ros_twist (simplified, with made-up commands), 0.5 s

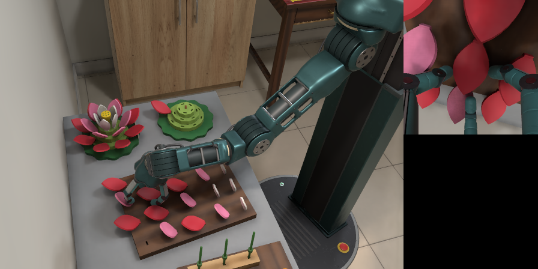R 645 -134 56, 26 -12 -96, 45 89 2, 57, tips 0 -38 152, 33 19 152, -31 18 153. Base. Camera 913 504 1057, -40 -55 -74, -83 56 3

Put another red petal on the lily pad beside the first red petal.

twist: {linear: {x: -0.003, y: 0.000, z: 0.007}, angular: {x: 0.00, y: 0.00, z: 0.00}}
gripper: {position: 0.034}
thumb: {thumb_x: 0.000, thumb_y: 0.010, thumb_z: -0.003}
index: {index_x: -0.012, index_y: -0.008, index_z: -0.005}
middle: {middle_x: 0.017, middle_y: -0.009, middle_z: -0.006}
cmd_vel: {linear: {x: 0.000, y: 0.000}, angular: {z: 0.000}}
